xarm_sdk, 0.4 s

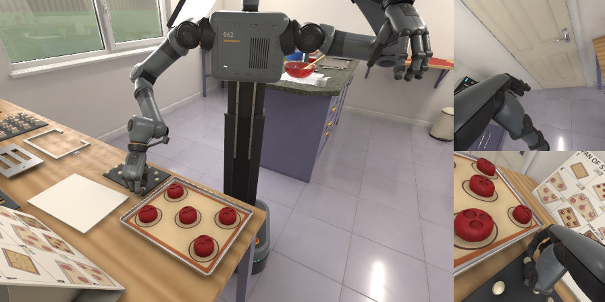R 493 -314 8, 0 1 -100, 100 1 1, 1, tips 17 32 107, 25 56 108, 6 44 69, -13 41 62. L 440 358 445, 0 -2 -100, -97 -24 0, 96, tips 17 13 122, 29 -106 123, 6 -107 125, -18 -107 121. Base. Camera 1081 56 572, -84 -11 -53, -14 99 2
right.set_servo_cartesian([493.3, -313.9, 8.3, 179.7, -0.6, 90.4])
right.set_gripper_position(13)
right.move_thumb(17.2, 32.2, 106.7)
right.move_index(24.8, 56.2, 108.5)
right.move_middle(5.6, 44.0, 69.4)
right.move_ring(-13.2, 40.6, 61.6)
left.set_servo_cartesian([439.7, 357.7, 445.3, 179.7, -0.9, -75.9])
left.set_gripper_position(850)
left.move_thumb(16.9, 12.7, 122.0)
left.move_index(29.1, -106.0, 123.5)
left.move_middle(5.6, -106.9, 124.6)
left.move_ring(-18.0, -107.0, 121.0)
base.move(0.0, 0.0, 0.0)

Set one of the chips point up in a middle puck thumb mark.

right.set_servo_cartesian([504.2, -296.2, 47.9, 179.7, -0.5, 90.4])
right.set_gripper_position(0)
right.move_thumb(18.4, 37.5, 104.7)
right.move_index(24.8, 50.3, 106.3)
right.move_middle(5.6, 44.1, 65.0)
right.move_ring(-13.3, 41.6, 57.2)
left.set_servo_cartesian([439.8, 357.6, 445.3, 179.7, -0.9, -75.9])
base.move(0.1, 0.0, 0.0)
